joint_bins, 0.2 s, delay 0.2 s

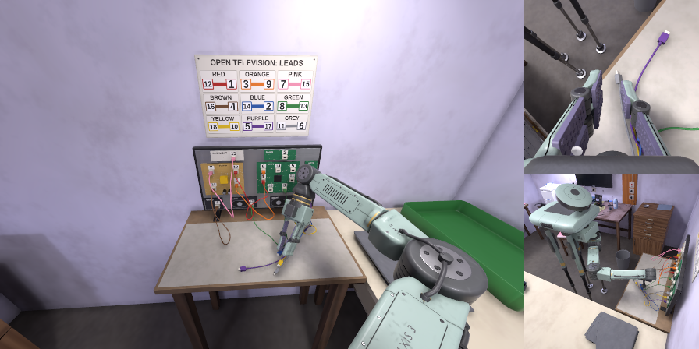R joints 63 99 -89 86 133 -108 -96, 642 -100 93, -49 38 -79, 77 62 -18, 22. Torso joints 601. Base. Head -3 27. Camera 248 -5 561, 89 -5 -45, -5 -100 0

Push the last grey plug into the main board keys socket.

126 130 120 128 130 133 121 47 129 128 128 128 128 128
